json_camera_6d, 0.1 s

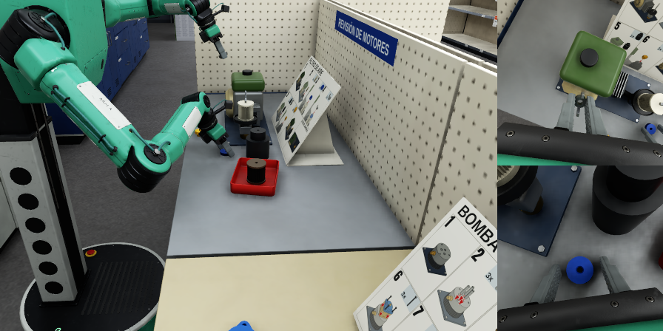R -79 -56 1375, 42 64 65, 54 40 -74, 60. L -100 -433 1550, 41 74 52, 30 43 -85, 16. Base. Camera 614, 1 -88 -47
{"right": {"position": [-0.079, -0.056, 1.375], "rotation": [0.735, -0.656, 0.175, 0.536, 0.403, -0.742], "gripper": 0.060}, "left": {"position": [-0.100, -0.433, 1.550], "rotation": [0.861, -0.507, 0.040, 0.295, 0.434, -0.851], "gripper": 0.016}, "base": [0.000, 0.000, 0.000]}

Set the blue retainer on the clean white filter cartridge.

{"right": {"position": [-0.079, -0.056, 1.375], "rotation": [0.735, -0.656, 0.175, 0.536, 0.403, -0.742], "gripper": 0.020}, "left": {"position": [-0.100, -0.433, 1.550], "rotation": [0.861, -0.507, 0.040, 0.295, 0.434, -0.851], "gripper": 0.000}, "base": [0.000, 0.000, 0.000]}
